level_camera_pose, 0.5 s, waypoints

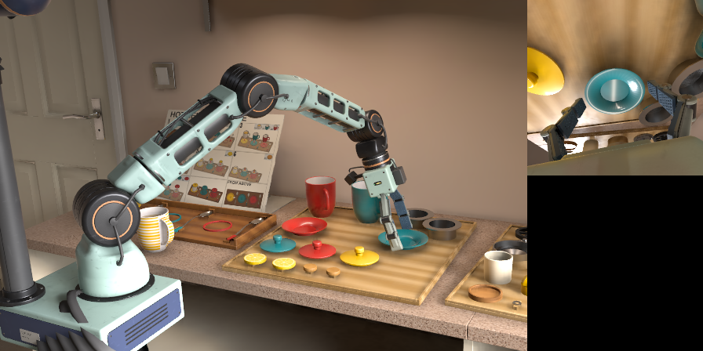R 294 583 1495, 28 95 -11, 36 0 93, 129. Base. Camera 1411, -2 27 96, 100 6 0
R573646624528595489536500593129 B500500500

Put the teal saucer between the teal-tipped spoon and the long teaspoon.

R573646624528595489536500593110
